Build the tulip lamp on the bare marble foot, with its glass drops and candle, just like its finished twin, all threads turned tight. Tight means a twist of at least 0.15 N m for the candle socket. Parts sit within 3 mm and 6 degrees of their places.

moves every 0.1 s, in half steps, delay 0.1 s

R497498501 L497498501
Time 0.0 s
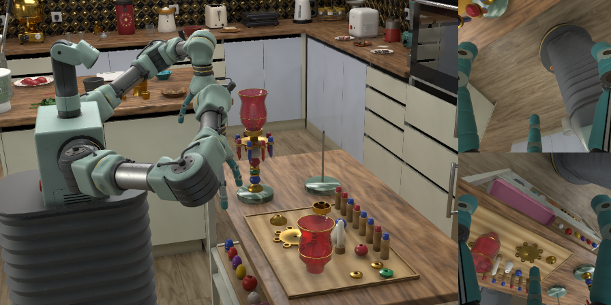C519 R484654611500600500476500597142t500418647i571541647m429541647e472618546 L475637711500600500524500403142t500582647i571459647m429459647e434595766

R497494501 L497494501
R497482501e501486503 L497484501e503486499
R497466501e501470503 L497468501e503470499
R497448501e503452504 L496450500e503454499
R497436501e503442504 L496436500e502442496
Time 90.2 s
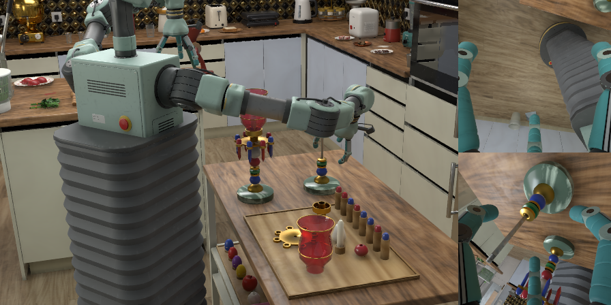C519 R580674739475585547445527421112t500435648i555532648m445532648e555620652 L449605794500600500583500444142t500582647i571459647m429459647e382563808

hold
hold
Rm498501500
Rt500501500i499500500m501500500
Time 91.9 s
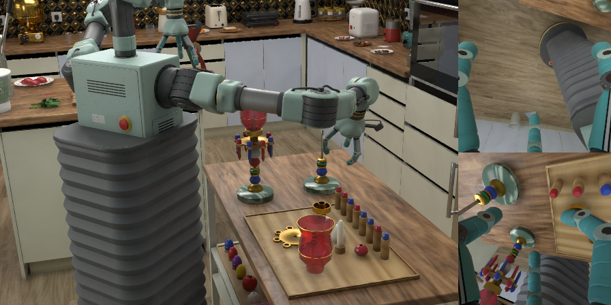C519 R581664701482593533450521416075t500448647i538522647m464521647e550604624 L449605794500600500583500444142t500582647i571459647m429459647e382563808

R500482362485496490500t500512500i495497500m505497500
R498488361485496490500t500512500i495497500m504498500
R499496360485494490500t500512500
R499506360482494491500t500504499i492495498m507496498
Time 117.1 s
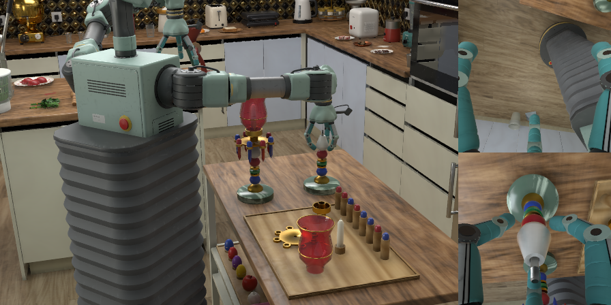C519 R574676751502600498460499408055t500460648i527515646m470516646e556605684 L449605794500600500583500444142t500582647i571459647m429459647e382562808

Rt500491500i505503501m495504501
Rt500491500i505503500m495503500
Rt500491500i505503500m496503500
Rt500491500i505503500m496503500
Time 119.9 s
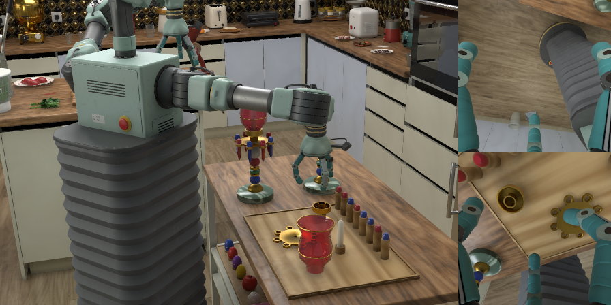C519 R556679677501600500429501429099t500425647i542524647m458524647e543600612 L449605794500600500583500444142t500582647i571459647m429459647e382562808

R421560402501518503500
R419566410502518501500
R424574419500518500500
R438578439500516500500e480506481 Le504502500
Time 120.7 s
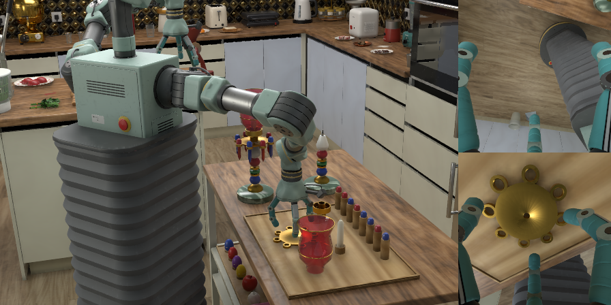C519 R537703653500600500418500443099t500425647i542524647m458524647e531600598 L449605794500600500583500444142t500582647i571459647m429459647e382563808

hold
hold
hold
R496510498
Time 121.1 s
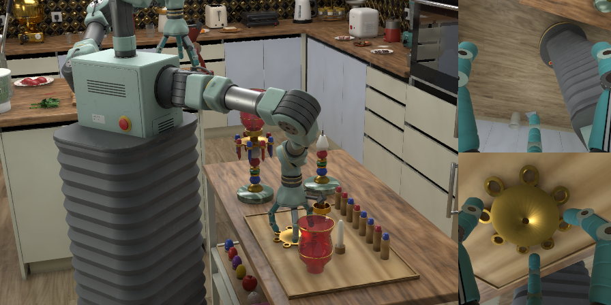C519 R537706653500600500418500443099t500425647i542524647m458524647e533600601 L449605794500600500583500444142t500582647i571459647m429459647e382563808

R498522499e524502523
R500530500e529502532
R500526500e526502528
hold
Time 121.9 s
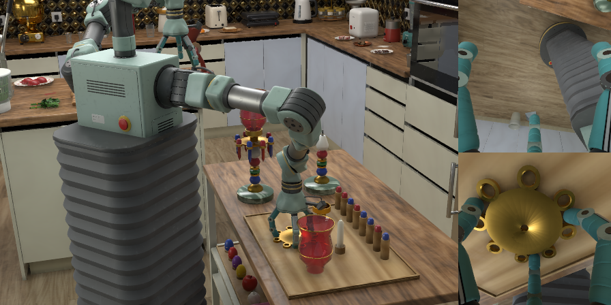C519 R537711653500600500418500443099t500425646i543524646m458524646e537601605 L449605794500600500583500444142t500582647i571459647m429459647e382563808

Rt500513500i496499500m504498500
Rt500517500i495498500
Rt500515500m505498500
Rt500505500
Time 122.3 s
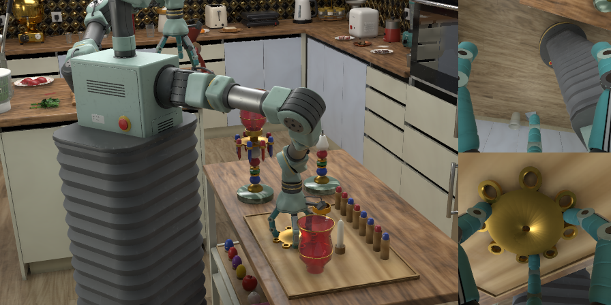C519 R537711653500600500418500443090t500437646i542524646m459524646e537601605 L449605794500600500583500444142t500582647i571459647m429459647e382563808

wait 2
Rt500511501i494497500m506497500
Rt500521499i482490496m518490496
Rt500530497i471483491m529483491
Rt500531496i470481489m531480489
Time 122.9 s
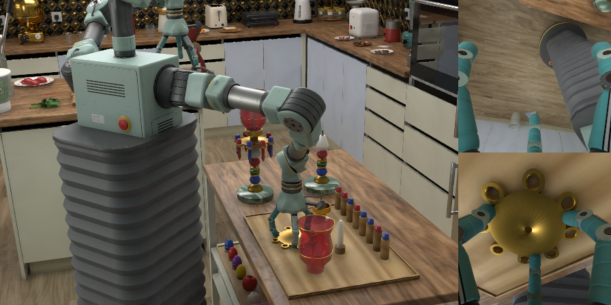C519 R537711653500600500418500443085t500440646i539524646m461524646e537601605 L449605794500600500583500444142t500582647i571459647m429459647e382563808

Ri471480490
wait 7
R499492497
R499482497
R498472499
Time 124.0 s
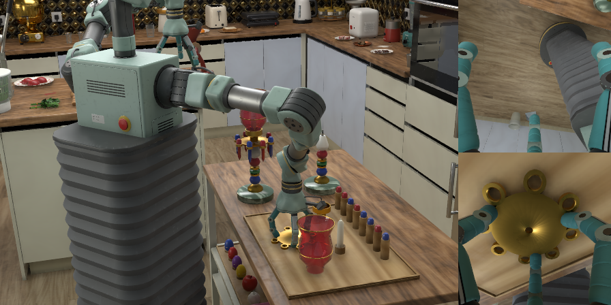C519 R536710653499600500418499443070t500449646i533520645m467520645e537600604 L449605794500600500583500444142t500582647i571459647m429459647e382563808

R500466500i476485491m524485491
R499446502
R500430509
R505416527500504500500
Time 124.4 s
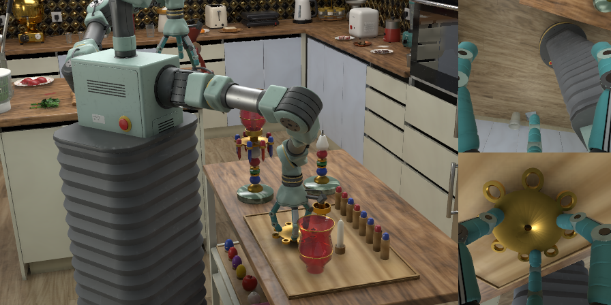C519 R537705653500600500418500443070t500449646i533521646m467521646e535599602 L449605794500600500583500444142t500582647i571459647m429459647e382563808

R512408548500506500500
R521404570500508500500
R526404584500508500500
R531408593500510500500
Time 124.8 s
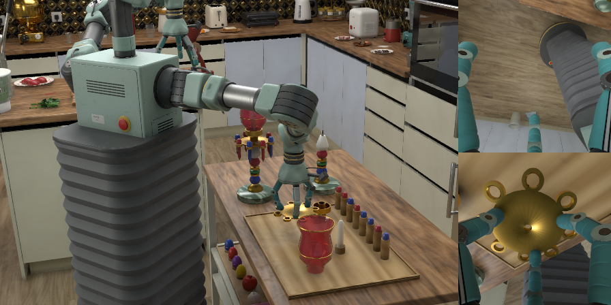C519 R540690662500600500416500446070t500450646i533521646m467521646e533596600 L449605794500600500583500444142t500582647i571459647m429459647e382563808

R531410597500510500500
R531414602500510500500
R532416604500510500500
R533420607500510500500
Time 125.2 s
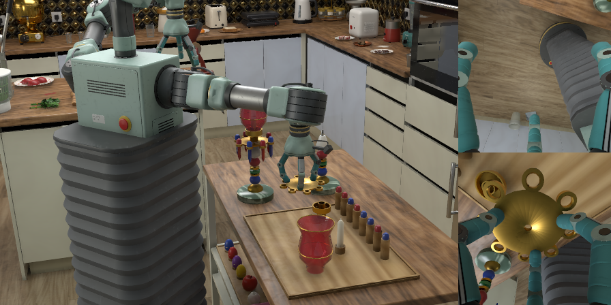C519 R545675678500600500413500451070t500450646i533521646m467521646e540598608 L449605794500600500583500444142t500582647i571459647m429459647e382563808

R534424608501510498500
R535428610501508498500
R534432612500508500500e550500613 Le504500500
R535436615500508500500e545494618
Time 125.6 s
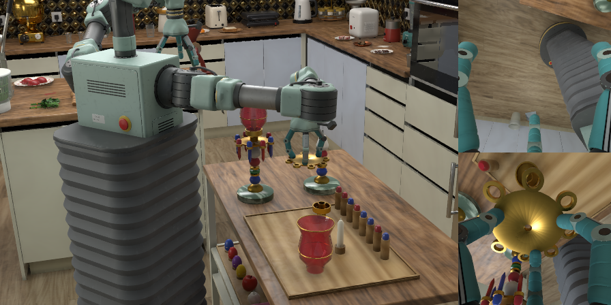C519 R552663697500600500410500456070t500450646i533521646m467521646e549601624 L449605794500600500583500444142t500582647i571459647m429459647e382563808

R537438616500510500500e540488619
R536444618501510498500e530488626
R538448619501510498500e523482627
R537456620501510498500
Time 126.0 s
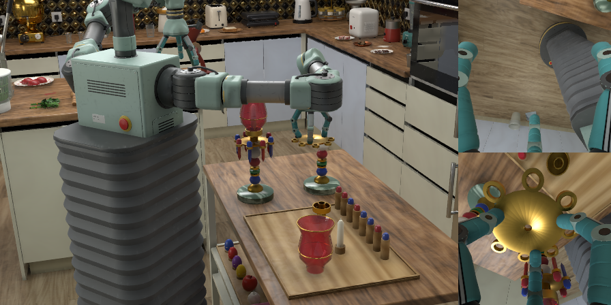C519 R559653717499600500408499461070t500450646i533521646m467521646e556600644 L449605794500600500583500444142t500582647i571459647m429459647e382562808

R539462621501510498500
R538474623501510498500
R538484619501508498500
R530500599501506498500
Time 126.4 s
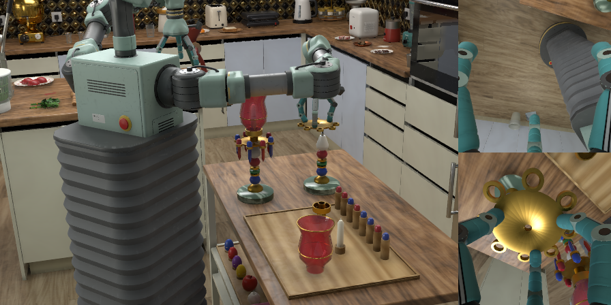C519 R566648737499600500406499467070t500450646i533521646m467521646e559596665 L449605794500600500583500444142t500582647i571459647m429459647e382562808

R522512573501506498500
R509526540
R504530515
R499522502
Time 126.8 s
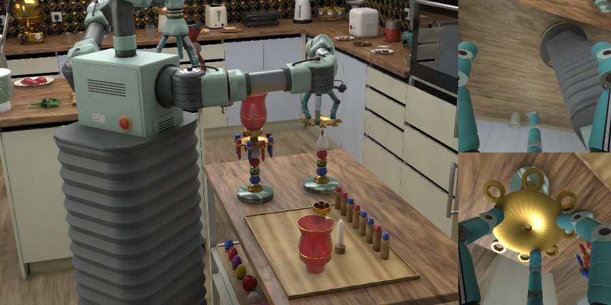C519 R570651750500600499405499470070t500450646i533521646m467521646e557597680 L449605795500600500583500444142t500582647i571459647m429459647e382562808

hold
R496500498
hold
hold
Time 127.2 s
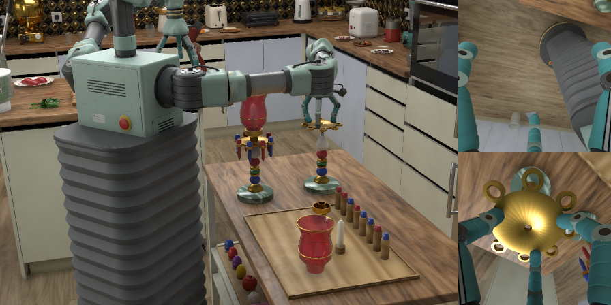C519 R570653750500600500405500470070t500450646i533521646m467521646e557598680 L449605794500600500583500444142t500582647i571459647m429459647e382562808

R499504502
R501512503
R502518501
R500518500
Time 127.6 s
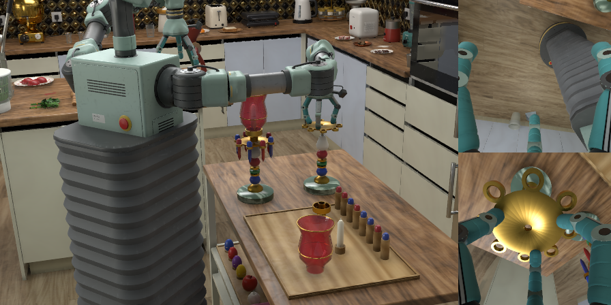C519 R571655750500600500405500470070t500450646i533521646m467521646e557600681 L449605794500600500583500444142t500582647i571459647m429459647e382562808

R498518499
R496520498
R496524498498500499500
R496524498
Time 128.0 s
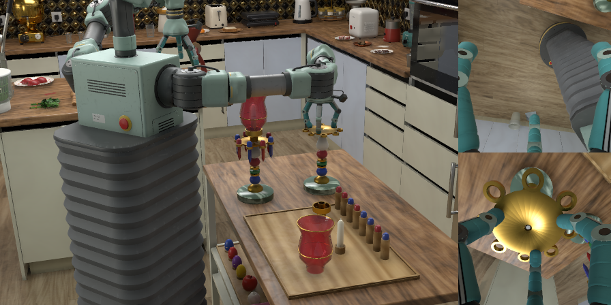C519 R571659750500600500405500470070t500450646i533521646m467521646e557601681 L449605794500600500583500444142t500582647i571459647m429459647e382562808

hold
R496506500500500500500
hold
hold
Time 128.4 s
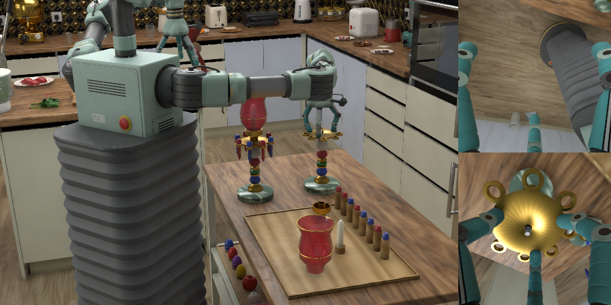C519 R571662750500600499405500470070t500450646i533521646m467521646e557603681 L449605794500600500583500444142t500582647i571459647m429459647e382562808

R496496498
Rt500517497i480487492m521487492
Rt500510501i489492499m512492499
Rt500488504i516508505m484508505
Rt500470501i532517502m468517502
Ri540521498m460521498
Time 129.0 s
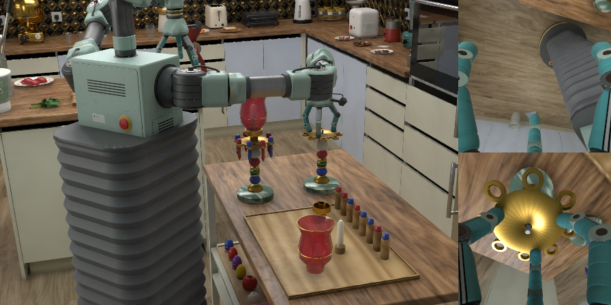C519 R571661750500600499405500470081t500445649i539523650m461523650e557603681 L449605794500600500583500444142t500582647i571459647m429459647e382562808

Rt500481497i528515495m472515495
Rt500493498i512506497m489506497
Ri502501499
Rt500497499
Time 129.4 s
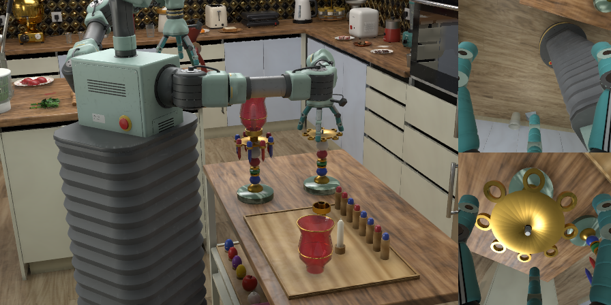C519 R571662750500600499405500470142t500419647i572541646m428541647e557603681 L449605794500600500583500444142t500582647i571459647m429459647e382562808

Rt500503500i497498500m503499500
R496480498t500514500i490495500m510494500
R496460498t500513500i490494500m510494500
R496444494500496500500t500510500i490495500m509495500
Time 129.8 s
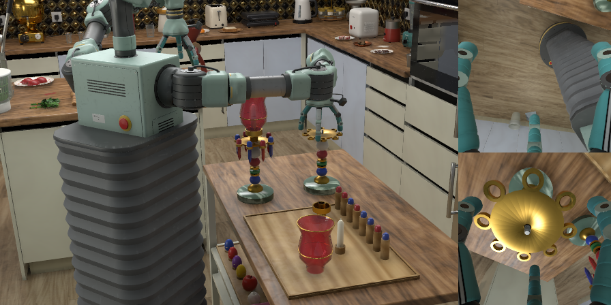C519 R571661750500600499405500470132t500427647i565537647m435537647e557603681 L449605794500600500583500444142t500582647i571459647m429459647e382562808

R496440485500488500500t500506500i491495500m509495500
R492452461500478500500t500505500i490495500m509495500
R491468436500468500500t500505500i490494500m509495500
R487490412500460500500t500506500i490494500m509495500
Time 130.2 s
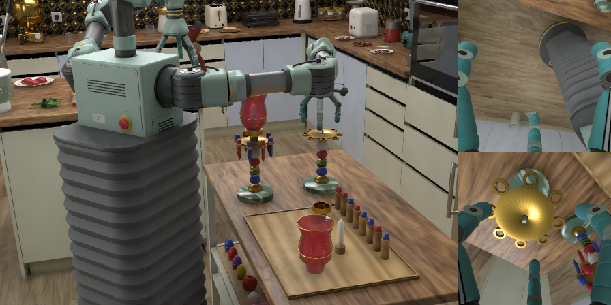C519 R570652747500600499407500462109t500436647i553531647m446531647e557598679 L449605794500600500583500444142t500582647i571459647m429459647e382562808

R486504400500456500500t500507500i490494500m509495500
R485518397500452500500t500508500i490494500m509495500
R487526398499452502500t500508500i490494500m510494500
R486534400499452502500t500508500i496497500m510494500
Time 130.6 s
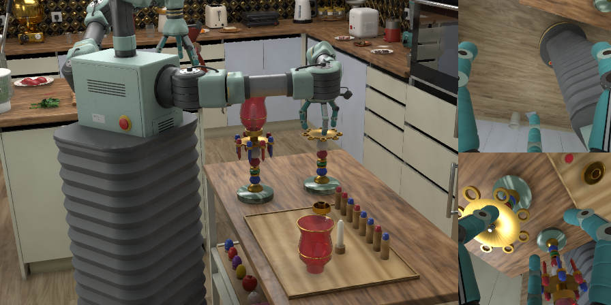C519 R569653731501600500420500440086t500444647i541524647m457525647e559597663 L449605794500600500583500444142t500582647i571459647m429459647e382562808

R487538403499452502500t500508500i495497500m504498500
R485544406500452500500t500509500m504498500
R486548409500452500500t500501499i496498499m504498499
R487556412500452500500t500509498i486492496m515491496
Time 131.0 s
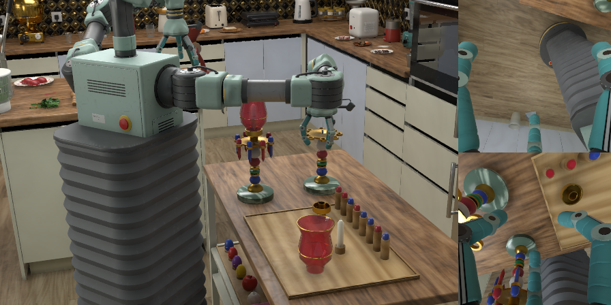C519 R567661714500600499440500420069t500455647i535520647m464521647e557600646 L449605794500600500583500444142t500582647i571459647m429459647e382562808

R488560414500454500500t500505500i499500500m501499500
R487568421500454500500t500511499i491495498m509495498
R488574428502454501500t500501501i506504502m493504502
R490582438502452501500m494503501
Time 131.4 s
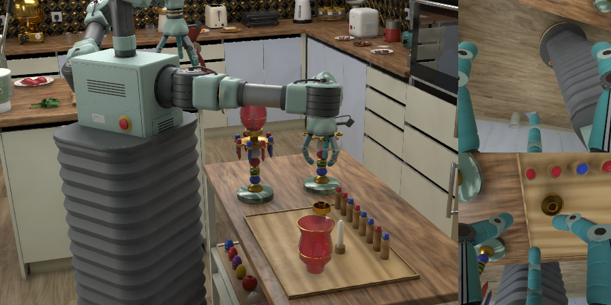C519 R565671700500600500464500407052t500463646i528516645m472516645e553602633 L449605794500600500583500444142t500582647i571459647m429459647e382562808

R492586447500452500500i507504501m493504501
R492588461500454500500
R493586472500458500500
R495574487500468500500
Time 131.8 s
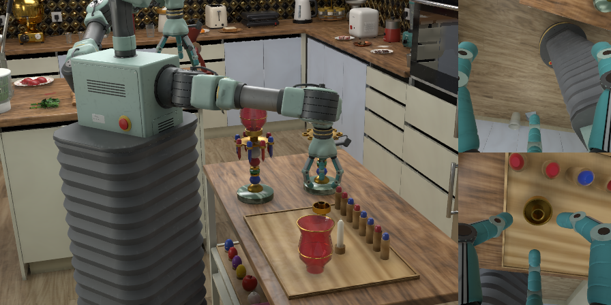C519 R564687692500600500492500400063t500460647i534520646m465520647e550604626 L449605794500600500583500444142t500582647i571459647m429459647e382562808

R496556494
R498534499
hold
hold
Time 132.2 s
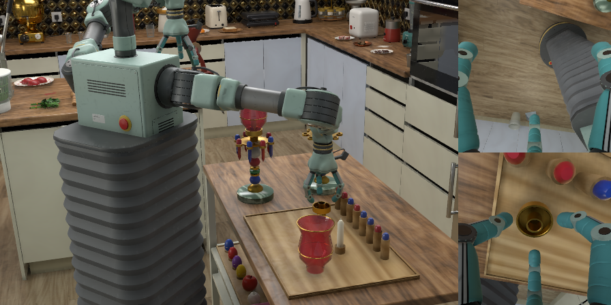C519 R564696690500600500503500400064t500460647i535520646m465520647e551606628 L449605794500600500583500444142t500582647i571459647m429459647e382562808

hold
R496496498
hold
R496500498
R498512499
R498526499
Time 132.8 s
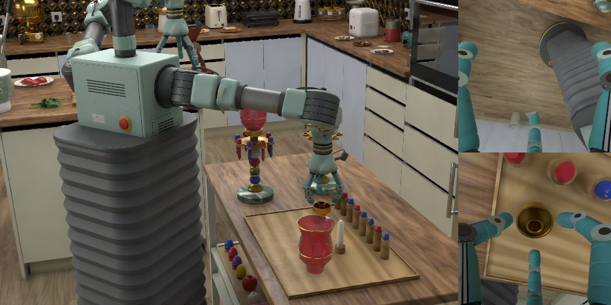C519 R564697690500600500502500400064t500460647i535520646m465520647e551607628 L449605794500600500583500444142t500582647i571459647m429459647e382562808

R498536499500498500500
R498538499
R496532498
R496522500
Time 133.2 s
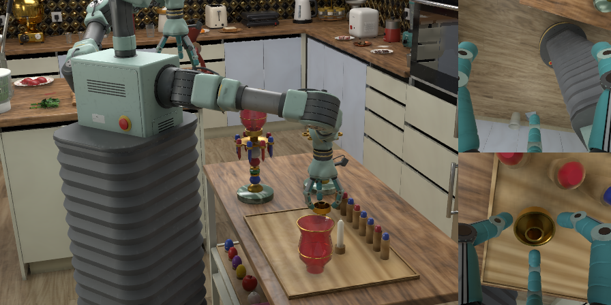C519 R564702690500600500503500400064t500460647i535520646m465520647e552609630 L449605794500600500583500444142t500582647i571459647m429459647e382562808

R496510500
hold
hold
hold
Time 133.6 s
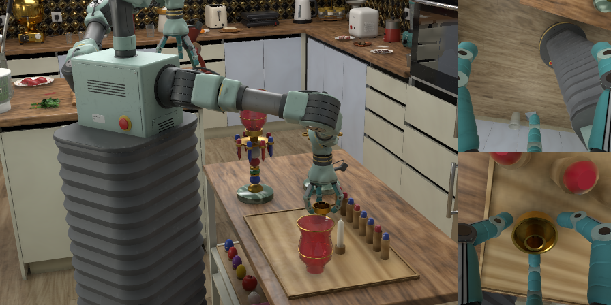C519 R564706690500600500503500400064t500460647i535520646m465520647e552610631 L449605794500600500583500444142t500582647i571459647m429459647e382562808

hold
hold
R500496500
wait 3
Rt500503500i498499500m502499500
Rt500511500i491495500m510495500
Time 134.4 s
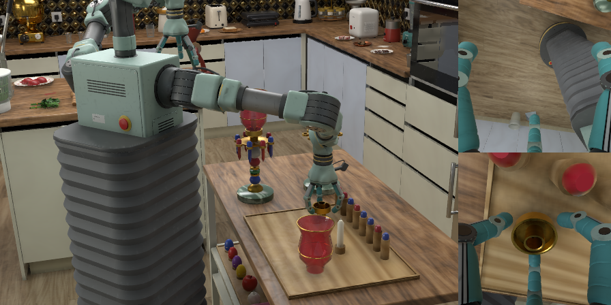C519 R564706690500600500503500400063t500461647i534520646m465520647e552610631 L449605794500600500583500444142t500582647i571459647m429459647e382562808

Rt500511500i490494500m510494500
Rt500505498i494496498m507496498
Rt500513494i484490493m518489492
Rt500523489i472484485m529482484
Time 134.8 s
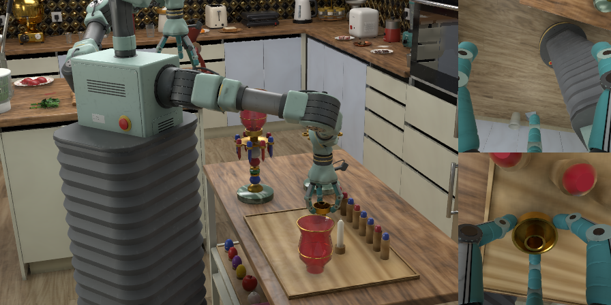C519 R564705690500600500503500400053t500466647i530517647m470518647e552610631 L449605794500600500583500444142t500582647i571459647m429459647e382562808

Rt500526488i468483483m532481482
Rt500525489m531481483
Ri469483484
Rt500524490
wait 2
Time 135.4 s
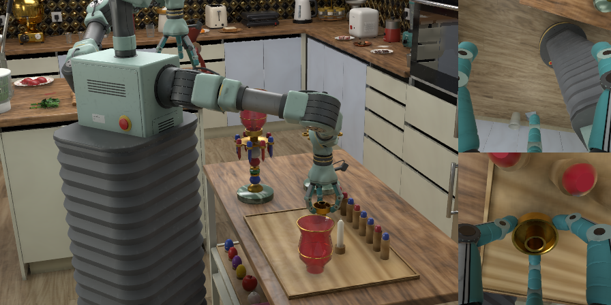C519 R564706690500600500503500400051t500468645i529517646m470517646e552610631 L449605794500600500583500444142t500582647i571459647m429459647e382562808

R498488499
R498476499
R498454499
R496434503500494500500
R499410515500480500500
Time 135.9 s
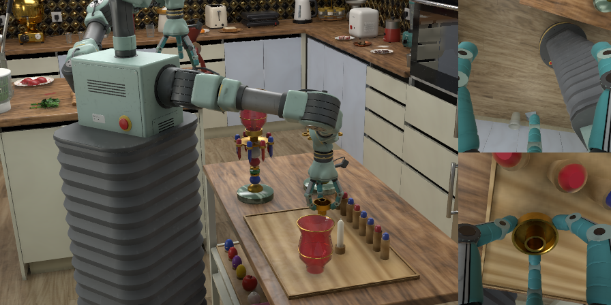C519 R565700690500600500504500400051t500468645i529517646m470517646e551608629 L449605794500600500583500444142t500582647i571459647m429459647e382562808

R501394530500466500500
R504386546500456500500
R504388560500452500500
R507392572500452500500e523476553
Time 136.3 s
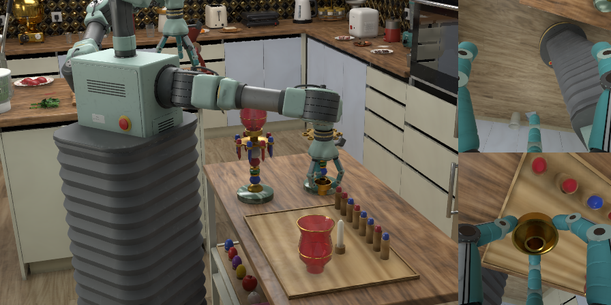C519 R565685695500600500522500402051t500468645i529517646m470517646e551605629 L449605794500600500583500444142t500582647i571459647m429459647e382562808

R507398577500452500500
R509400582500452500500
R508404584500452500500
R509406587500452500500
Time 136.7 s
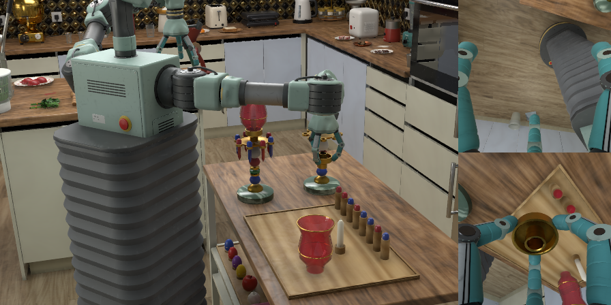C519 R567668709500600500549500413051t500468645i529517646m470517646e555601638 L449605794500600500583500444142t500582647i571459647m429459647e382563808

R510408589500452500500
R509412591500452500500
R510414594501452498500
R509416596501452498500
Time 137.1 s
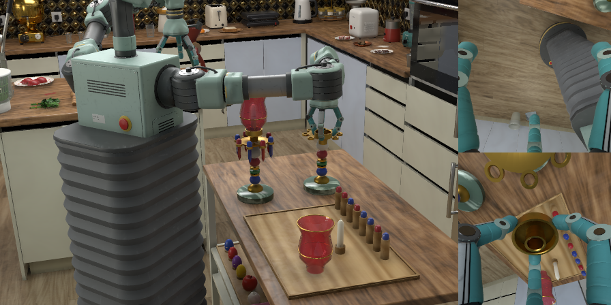C519 R570653724499600500571500430051t500468645i529517646m470517646e558595652 L449605794500600500583500444142t500582647i571459647m429459647e382562808

R510420598501452498500
R512426599500452500500
R511438596500454500500
R507460581500462500500t500524491i469484484
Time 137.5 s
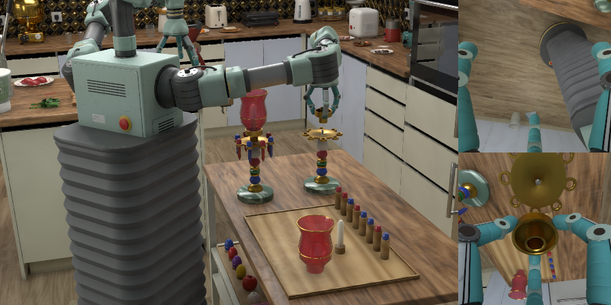C519 R572639743499600500589501455051t500468645i529517646m470517646e557585674 L449605794500600500583500444142t500582647i571459647m429459647e382562808

R504484560501472498500
R501508534501484498500
R500522513
R497522501
